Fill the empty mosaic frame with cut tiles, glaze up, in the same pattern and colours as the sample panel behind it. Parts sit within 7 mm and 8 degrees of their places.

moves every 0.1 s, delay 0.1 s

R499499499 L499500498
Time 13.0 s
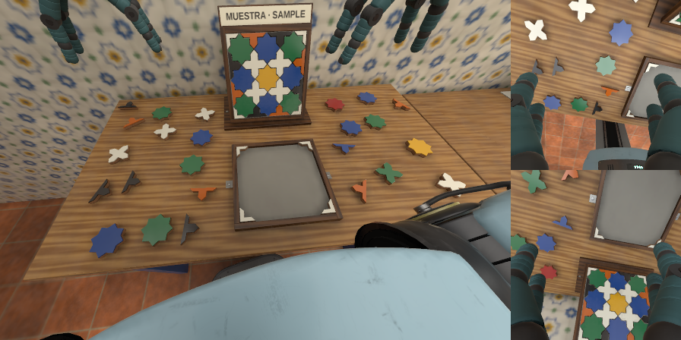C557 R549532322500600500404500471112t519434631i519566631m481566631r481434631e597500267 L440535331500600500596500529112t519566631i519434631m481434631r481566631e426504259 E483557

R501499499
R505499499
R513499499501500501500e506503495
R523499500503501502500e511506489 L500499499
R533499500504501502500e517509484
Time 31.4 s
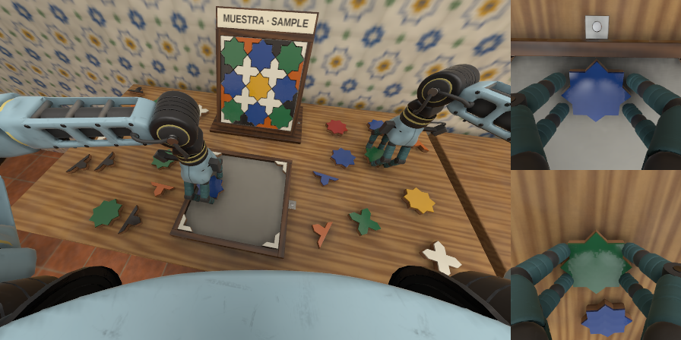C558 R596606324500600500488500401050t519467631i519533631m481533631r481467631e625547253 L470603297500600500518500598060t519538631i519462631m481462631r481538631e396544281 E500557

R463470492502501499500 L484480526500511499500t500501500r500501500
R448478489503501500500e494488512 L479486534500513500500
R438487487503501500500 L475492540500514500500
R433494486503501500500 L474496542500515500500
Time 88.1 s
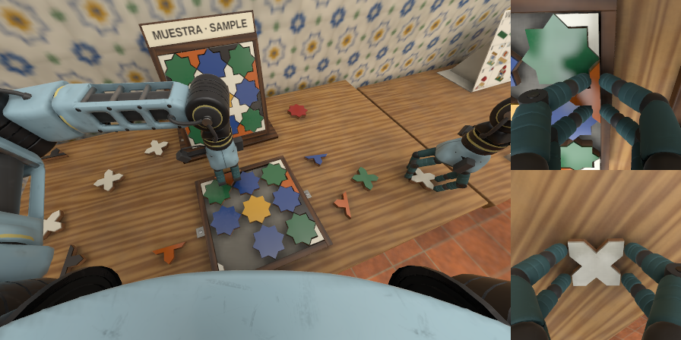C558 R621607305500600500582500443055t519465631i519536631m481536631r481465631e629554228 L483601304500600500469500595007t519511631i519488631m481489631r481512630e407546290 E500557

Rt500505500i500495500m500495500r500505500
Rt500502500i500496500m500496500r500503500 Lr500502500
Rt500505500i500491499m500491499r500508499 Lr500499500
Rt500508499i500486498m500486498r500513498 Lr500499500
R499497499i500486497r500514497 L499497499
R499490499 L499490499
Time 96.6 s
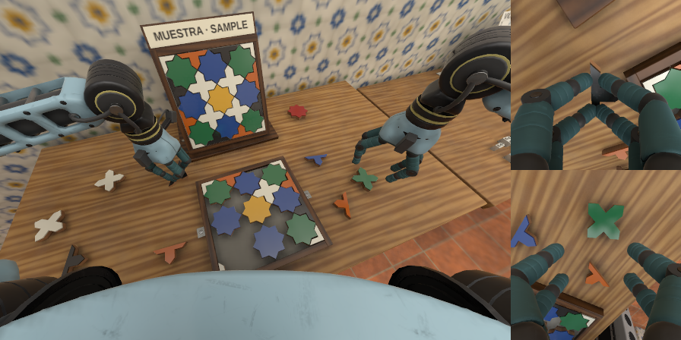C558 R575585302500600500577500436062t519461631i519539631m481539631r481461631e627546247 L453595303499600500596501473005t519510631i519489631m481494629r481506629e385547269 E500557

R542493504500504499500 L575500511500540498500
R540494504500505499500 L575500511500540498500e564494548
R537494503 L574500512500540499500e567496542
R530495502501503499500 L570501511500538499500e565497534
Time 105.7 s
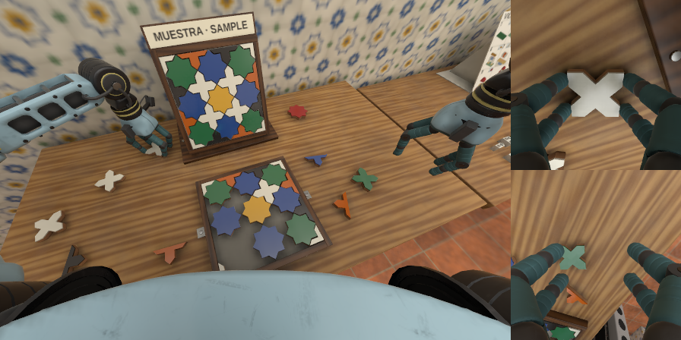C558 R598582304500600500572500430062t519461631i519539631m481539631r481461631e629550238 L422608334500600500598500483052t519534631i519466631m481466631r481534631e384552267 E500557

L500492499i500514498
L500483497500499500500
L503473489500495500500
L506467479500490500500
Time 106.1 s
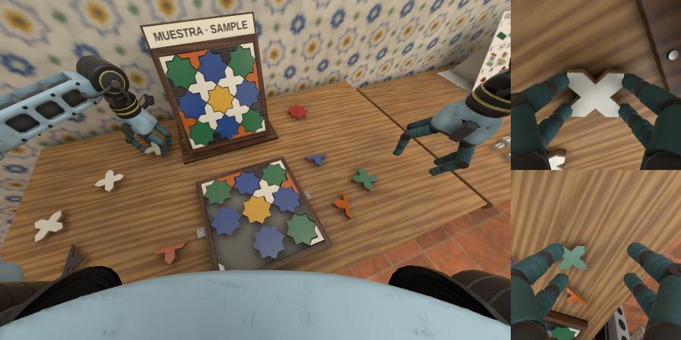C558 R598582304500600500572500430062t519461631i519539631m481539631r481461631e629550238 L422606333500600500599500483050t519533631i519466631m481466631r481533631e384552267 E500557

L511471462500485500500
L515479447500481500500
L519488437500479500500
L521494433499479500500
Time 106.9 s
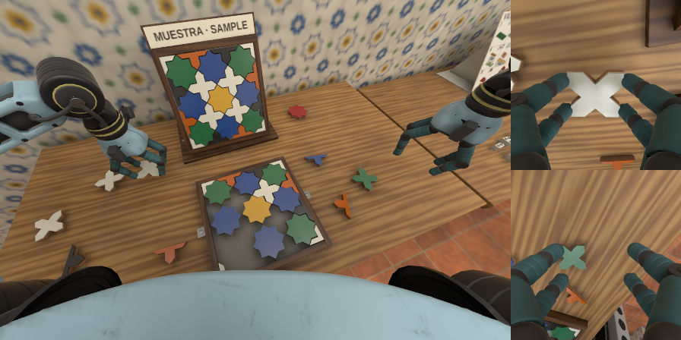C558 R598582304500600500572500430062t519461631i519539631m481539631r481461631e629550238 L433595304500600502598500520050t519533631i519466631m481466631r481533631e377550253 E500557

L564500474498478500500
L568500480499479500500
L569500480499479499500
L570500478500479499500
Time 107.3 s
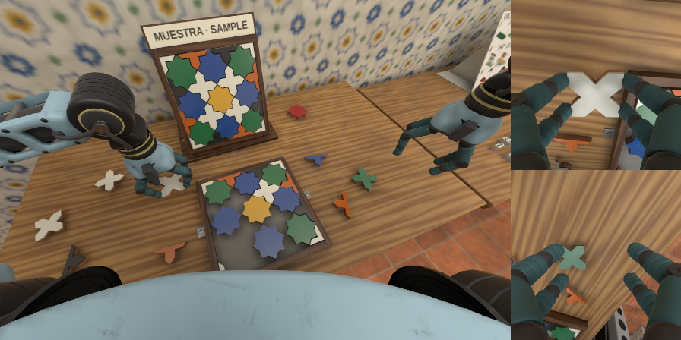C558 R597582304500600500572500430062t519461631i519539631m481539631r481461631e628549238 L452595294499600501591501542050t519533631i519466631m481466631r481533631e382547265 E500557

L569500476500478499500
L569500476500478499500e561488554
L569500476500478498500e566486547
L569500476500478498500
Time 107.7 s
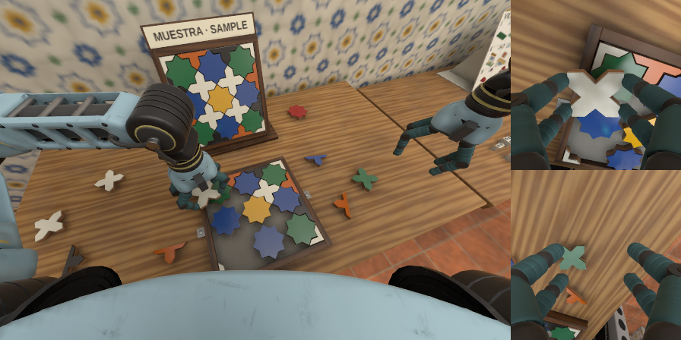C558 R597582304500600500572500430062t519461631i519539631m481539631r481461631e628549238 L474596287499600501578501562050t519533631i519466631m481467631r481533631e398544284 E500557

L569500476500479499500
L568500477500479499500
L565502479500480499500
L559504481500481498500
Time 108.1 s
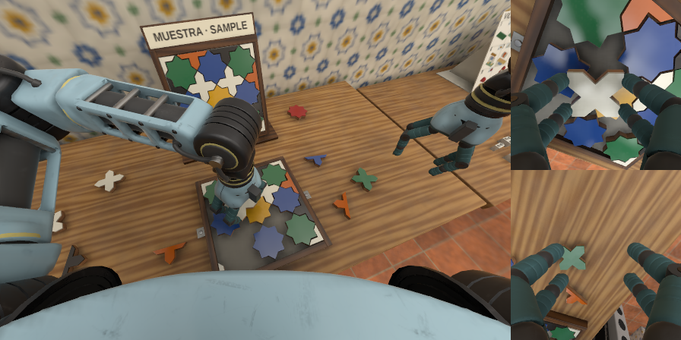C558 R597582304500600500572500430062t519461631i519539631m481539631r481461631e628550238 L496596280499600501561500579050t519533631i519466631m481467631r481533631e422540296 E500557

L548507485500485498500
L535509489500488498500
L521508493
L510505496500496499500
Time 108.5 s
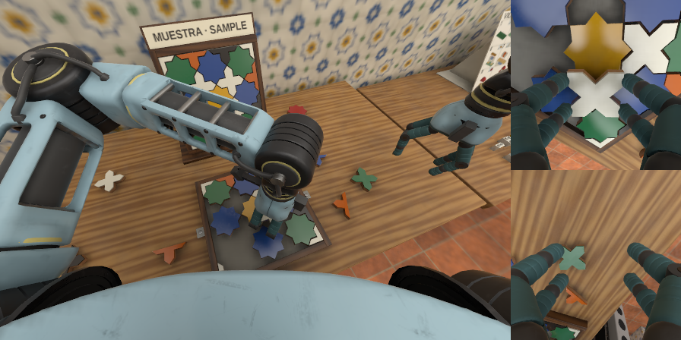C558 R597582304500600500572500430062t519461631i519539631m481539631r481461631e628549238 L512598275499600501546500589050t519533631i519466631m481467631r481533631e440539299 E500557

hold
hold
hold
L500503499
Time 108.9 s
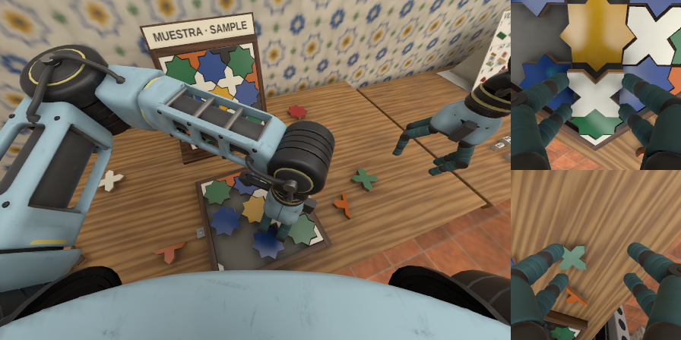C558 R597582304500600500572500430062t519461631i519539631m481539631r481461631e628549238 L515599275500600500543500590050t519533631i519466631m481467631r481533631e443539299 E500557

L500506500
L500508500
L500507500
L500505500
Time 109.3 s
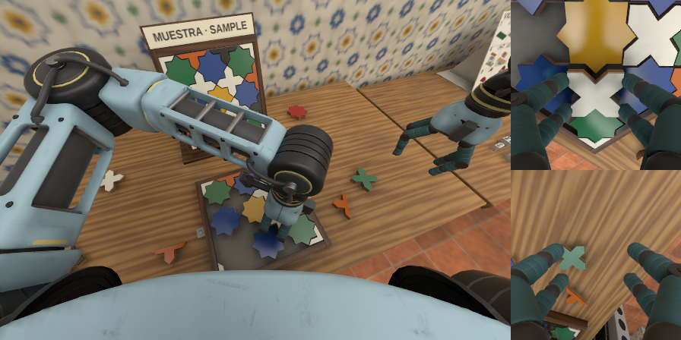C558 R597582304500600500572500430062t519461631i519539631m481539631r481461631e628550238 L515601275500600500543500590050t519533631i519466631m481467631r481533631e443540299 E500557

L499504500500499500500t500494499i500511498m500510498r500490498
Lt500498500i500504500m500503500r500497500
Lt500501500i500499500m500499500r500501500
Lt500503500i500497500m500497500r500503500
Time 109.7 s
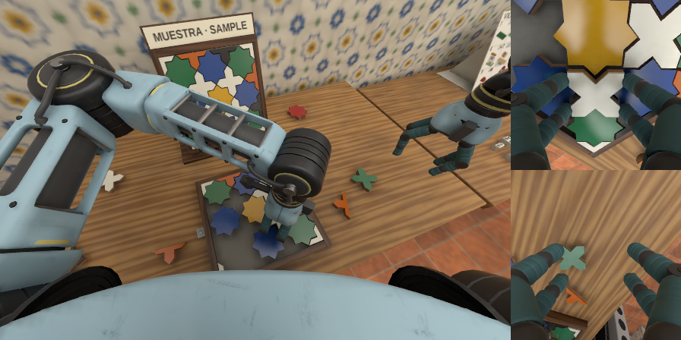C558 R597582304500600500572500430062t519461631i519539631m481539631r481461631e628550238 L515602275500600500542500591051t519533631i519466631m481466631r481533631e443540299 E500557

Lt500504500i500496500m500496500r500504500
hold
Li500498500m500498500
Lt500501500
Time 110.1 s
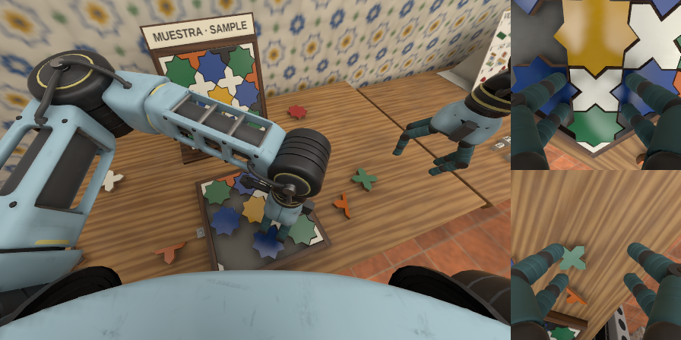C558 R597582304500600500572500430062t519461631i519539631m481539631r481461631e628550238 L515602275500600500542500591059t519537631i519462631m481462631r481537631e443541299 E500557

L499498499
L499492499
L497485500t500502500i500499500m500498500r500502500
L484482503
L468483507m500499500
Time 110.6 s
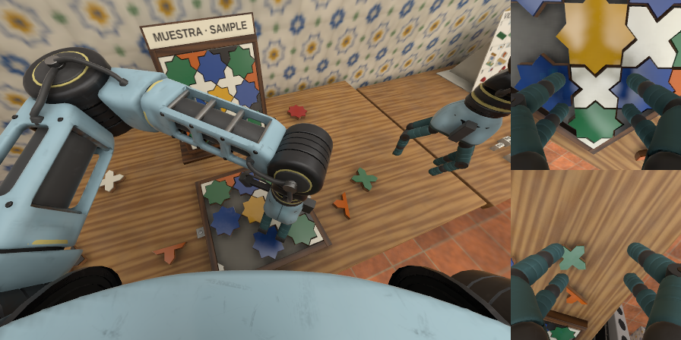C558 R597582304500600500572500430062t519461631i519539631m481539631r481461631e628550238 L515600275500600500542500591061t519539631i519462631m481461631r481538631e443540299 E500557

L451488512i500499500
L440493515500499500500
L434497517
L431499518
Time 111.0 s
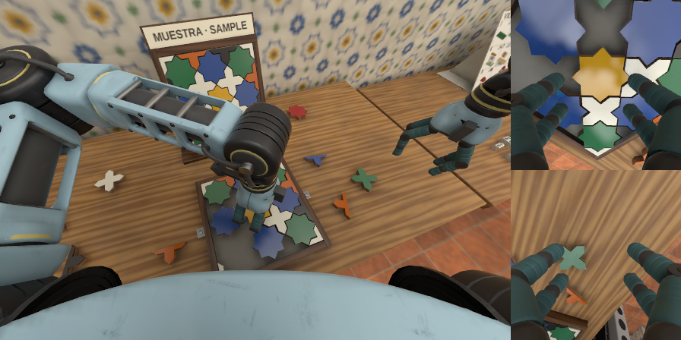C558 R597582304500600500572500430062t519461631i519539631m481539631r481461631e628549238 L500596279501600500542499591062t519539631i519461631m481461631r481539631e428539297 E500557

L430500519500499501500
L430500519
L430500520500498501500
L430500520
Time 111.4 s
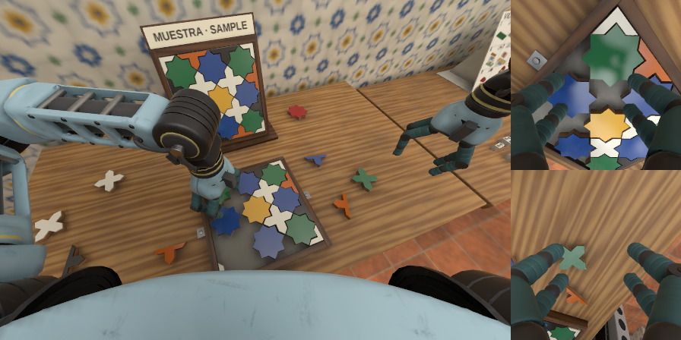C558 R597582304499600500572500430062t519461631i519539631m481539631r481461631e628550238 L479596286501600500541499591062t519539631i519461631m481461631r481539631e404542288 E500557

L430500519
L430501517500499501500
L429500515
L428500513500499501500
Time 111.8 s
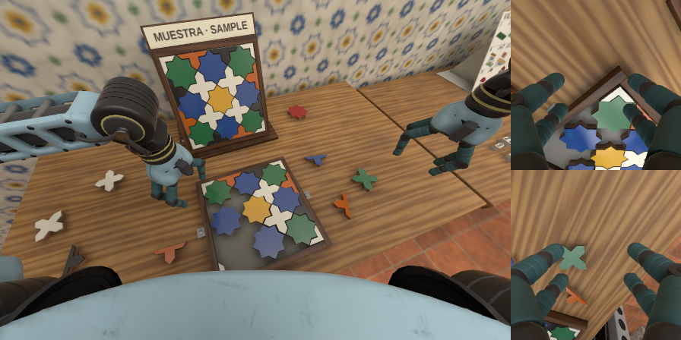C558 R598582304499600500572500430062t519461631i519539631m481539631r481461631e628550238 L457596293501600500540499592062t519539631i519461631m481461631r481539631e386546270 E500557

L428500512
L428500511500498501500
L428500511
L427500511
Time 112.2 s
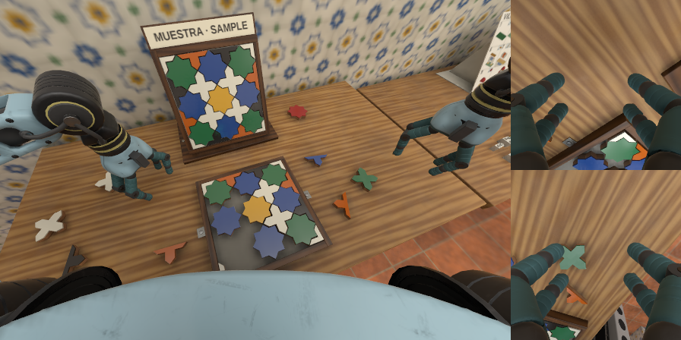C558 R598582304500600500572500430062t519461631i519539631m481539631r481461631e629550238 L434596297501600500538499592062t519539631i519461631m481461631r481539631e376549250 E500557

L427500512
L429501512500499501500
L433505511
L440510511500498502500
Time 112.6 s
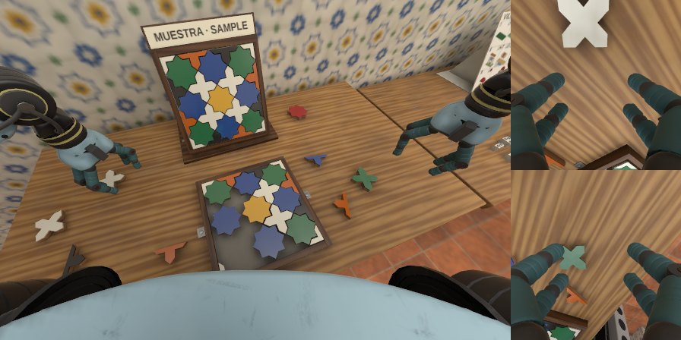C558 R598582304500600500572500430062t519461631i519539631m481539631r481461631e629550238 L412596301502600500537499593062t519539631i519461631m481461631r481539631e374551237 E500557

L455516508
L469519506
L483515503
hold
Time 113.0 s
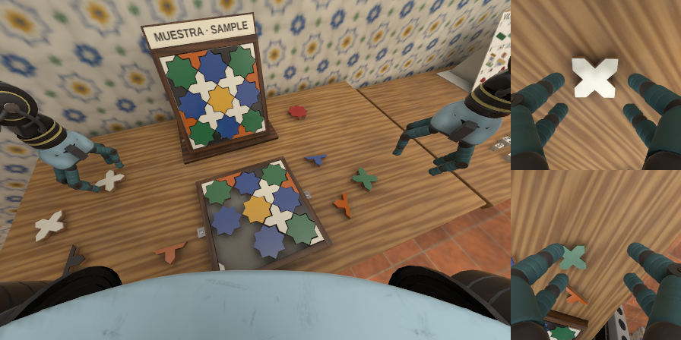C558 R598582304500600500572500430062t519461631i519539631m481539631r481461631e629550238 L398601304501600500536500593062t519539631i519461631m481461631r481539631e374552232 E500557

hold
hold
hold
L501506498
L501512498
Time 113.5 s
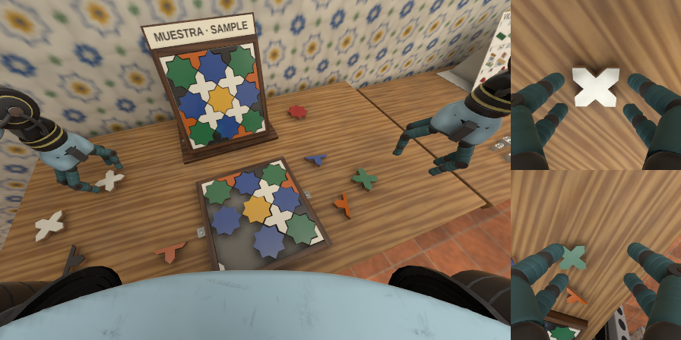C558 R598582304500600500572500430062t519461631i519539631m481539631r481461631e629550238 L397602304500600500536500593062t519539631i519461631m481461631r481539631e374552232 E500557

L502514498
L501513498
L501510498
L500507499
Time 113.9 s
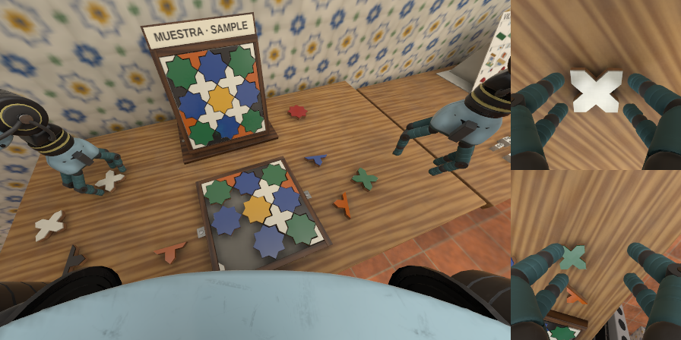C558 R598582304500600500572500430062t519461631i519539631m481539631r481461631e629550238 L397606304500600500536500593062t519539631i519461631m481461631r481539631e374552231 E500557

L500504499
hold
hold
Lt500495500i500505500m500505500r500495500
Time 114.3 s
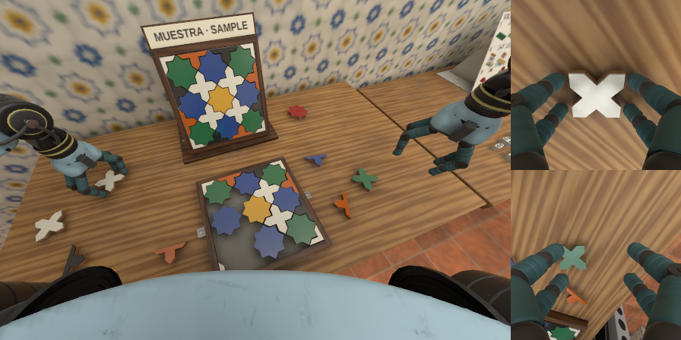C558 R598582304500600500572500430062t519461631i519539631m481539631r481461631e629550238 L397608304500600500536500593062t519539631i519461631m481461631r481539631e374552231 E500557

hold
Lt500495500i500505500m500505500r500495500
Lt500495500i500505500m500505500r500495500
Lt500495500i500505500m500505500r500495500
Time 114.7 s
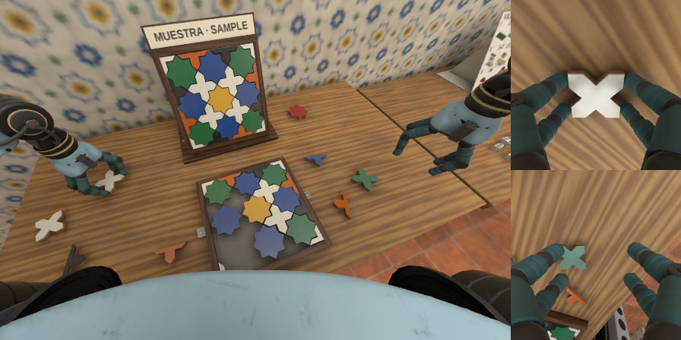C558 R598582304500600500572500430062t519461631i519539631m481539631r481461631e629550238 L397608304500600500536500593053t519534631i519465631m481465631r481534631e374552231 E500557

Lt500498500
Lt500495499i500510498m500510498r500491498
Lt500492498i500515497m500515497r500486497
Rt500506500i500494500m500494500r500506500 L500498499
R499501500500499500500t500512500i500488500m500488500r500512500 L500492499t500492499m500513498
R498503500500498500500t500512500i500488500r500512500 L502483499i500513498r500487498
R496505501500497500500t500512500i500488500m500488500r500512500 L511473498500502500500
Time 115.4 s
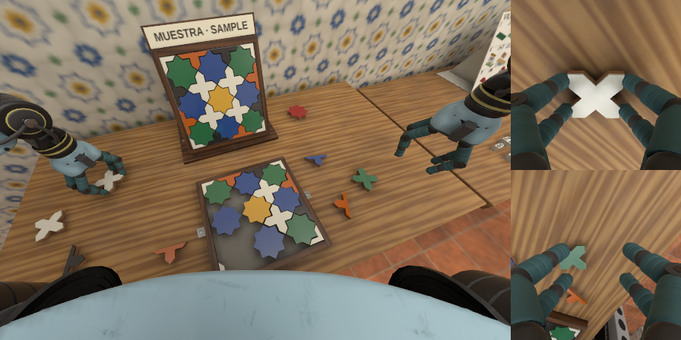C558 R597582305500600500572500430047t519469631i519532631m481532632r481468631e629550238 L397607304500600500536500593050t519533630i519467631m481467631r481533631e374552231 E500557

R495507502500496500500t500511500i500488500m500488500r500512500 L522467498500504500500
R493508503500495500500t500504499i500494499m500493499r500506499 L540471496500505500500
R492510504501494500500t500504500i500495500m500495500r500504500 L555479495500506500500
R491510504501493500500t500503500i500496499m500495499r500504499 L565489494500506500500
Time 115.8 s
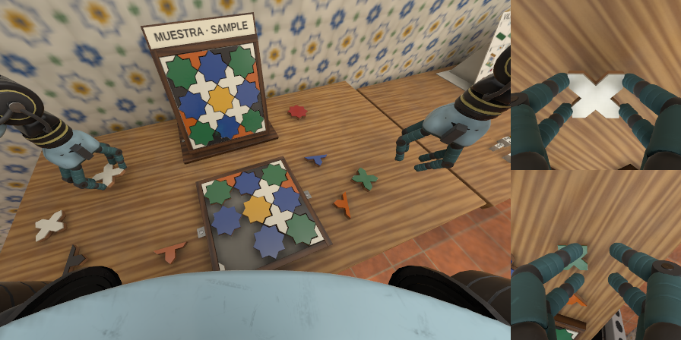C558 R596584306500600500575500434025t519479631i519521631m481521631r481479631e629549239 L405598303500600500540500592050t519533631i519467631m481467631r481533631e374551233 E500557

R491511504500493500500t500506498i500491497m500491497r500509497 L570495493500507499500
R491511504500493500500t500501499i500497499m500497499r500503499 L572498493500507499500
R491510504500493500500t500499501i500501501m500501501r500499501 L573499494500507499500e513497551
R490510504500494500500 L573500497500507499500e518495558
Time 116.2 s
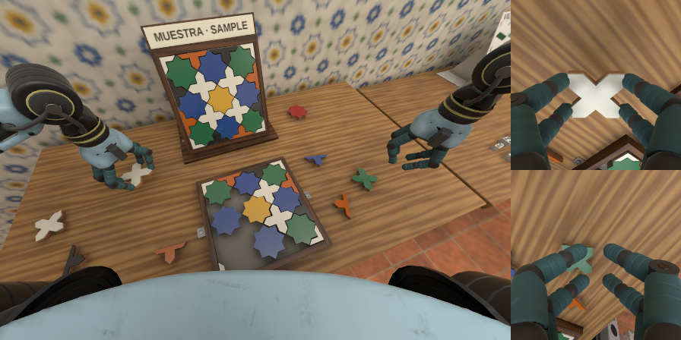C558 R593588307500600500580500440016t519483630i519515630m481515630r481485630e628549241 L427596302499600501546500589050t519533631i519467631m481467631r481533631e375551244 E500557

R490510505500493500500t500499501 L573500502500507499500
R490510505500493500500 L572500508500507499500
R490509505501493500500 L572500514500507499500
R489509505501493501500 L571500518500507499500
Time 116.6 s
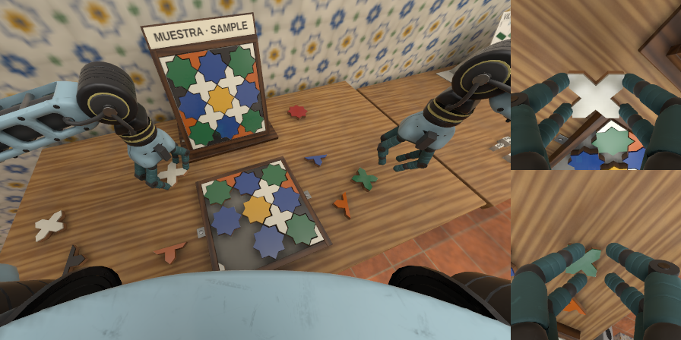C558 R590592309501600500584499446020t519482631i519518631m481518631r481482631e628549244 L450596303499600500553500585050t519533631i519467631m481467631r481533631e382550264 E500557

R489509504500494501500 L571500519500507499500
R489508504500494500500 L571500519500507499500e558495553
R490506504500494500500 L571500519500507499500
R492504503 L571499520501506499500
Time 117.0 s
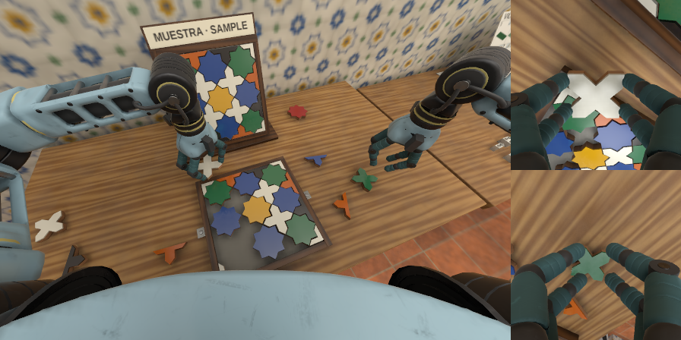C558 R586594311500600500588500452020t519482631i519518631m481518631r481482631e627549246 L472596309499600499560501580050t519533631i519467631m481467631r481533631e398549284 E500557

R493503502500496500500 L571500520501506499500
L571500520501507499500
L570500519501507499500
L566500518501507499500
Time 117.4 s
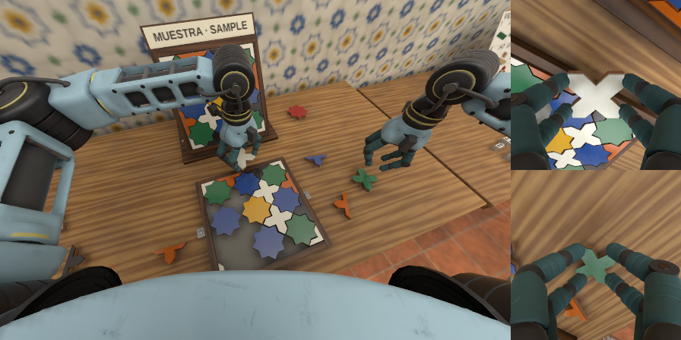C558 R584596311500600500590499456020t519482631i519518631m481518631r481482631e626548248 L495596316499600499565501576050t519533631i519467631m481467631r481533631e419547296 E500557

L560500517501506499500
L549500514501505499500
L537500511
L523500506501502499500
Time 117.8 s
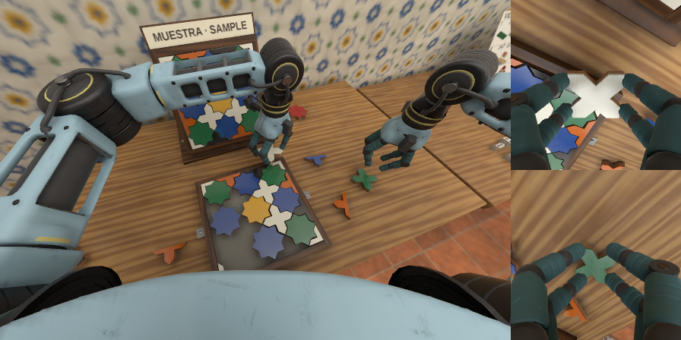C558 R584596311500600500590499456020t519482631i519518631m481518631r481482631e626548249 L513596321499600499570501571050t519533631i519467631m481467631r481533631e439547300 E500557

hold
hold
R499499500
L500499499501500499500
hold
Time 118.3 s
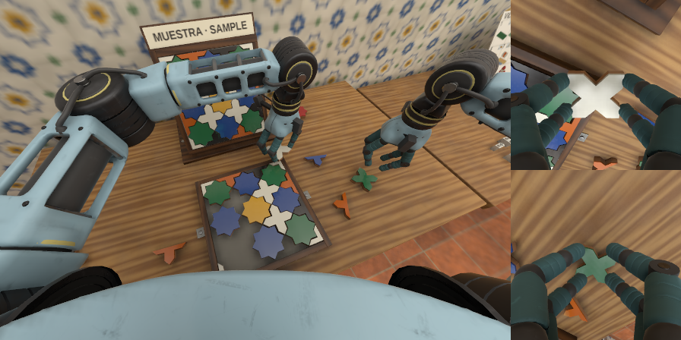C558 R584596312500600500590500456020t519482631i519518631m481518631r481482631e626548249 L517596322499600500571501570050t519533631i519467631m481467631r481533631e445547300 E500557

hold
hold
B497499503
B487498513
